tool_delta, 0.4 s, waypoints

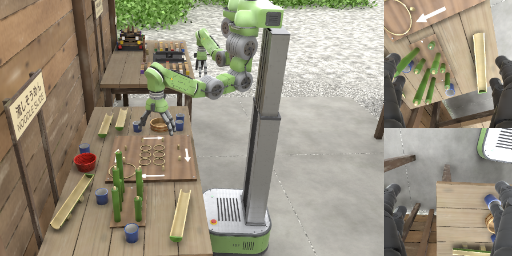R 84 804 2351, 0 100 -1, 15 -1 -99, 126, tips 18 -74 147, 18 74 147, -18 74 147, -18 -74 147. L -133 737 1378, 0 100 0, 95 0 -32, 126, tips 18 74 147, 18 -74 147, -18 -74 147, -18 74 147. Base. Camera 1086, 1 47 88, 100 -3 0

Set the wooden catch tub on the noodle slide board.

R500501500501500501500 L500500501500500500500 B571596520
